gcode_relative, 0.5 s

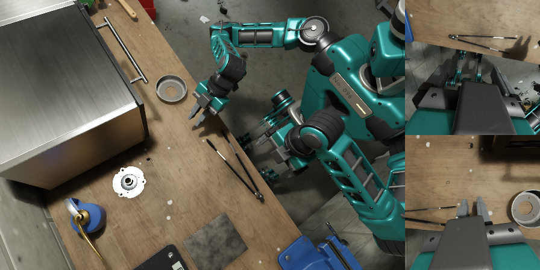R 492 -209 88, 49 11 -87, 21 -98 0, 22. L 409 25 197, 0 0 -100, 0 -100 0, 94. Camera 732 3 776, -31 -21 -93, -83 54 15

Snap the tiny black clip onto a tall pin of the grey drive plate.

T1 G91 G1 X57.3 Y81.4 Z-22.1 A0.5 B-2.5 C2.9 S22.0
